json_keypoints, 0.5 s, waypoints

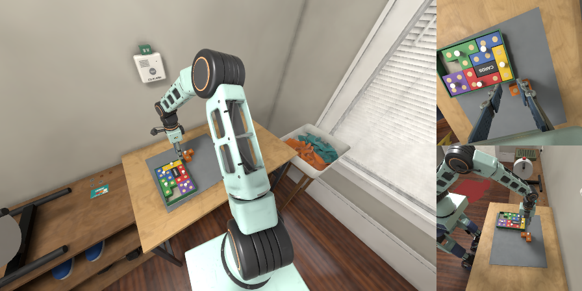R 565 100 106, 0 1 -100, 99 12 0, 41. Base. Camera -5 104 703, 65 -27 -71, -39 -92 0
{"arm": {"points": [564.7, 98.7, 225.8, 534.7, 96.3, 105.7, 594.8, 103.4, 105.8]}, "base": [0.0, 0.0, 0.000]}

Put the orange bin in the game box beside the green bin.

{"arm": {"points": [614.6, 59.6, 222.5, 585.7, 56.3, 102.2, 645.6, 64.5, 102.8]}, "base": [-0.2, 0.1, 0.000]}
